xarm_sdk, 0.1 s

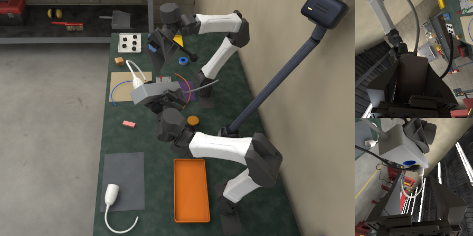R 292 -87 375, 42 91 -8, -46 29 84, 75. L 256 -19 300, -4 -99 10, 71 -10 -70, 62. Camera 345 660 1037, -10 -61 -79, -99 9 6
right.set_servo_cartesian([292.4, -86.8, 374.7, 95.6, 32.7, 158.3])
right.set_gripper_position(847)
left.set_servo_cartesian([256.0, -19.3, 300.2, -82.2, 45.3, -177.0])
left.set_gripper_position(701)

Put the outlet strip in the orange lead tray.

right.set_servo_cartesian([294.0, -81.2, 369.9, 97.1, 36.6, 165.5])
left.set_servo_cartesian([255.8, -27.6, 316.4, -75.5, 41.7, -174.6])
left.set_gripper_position(588)
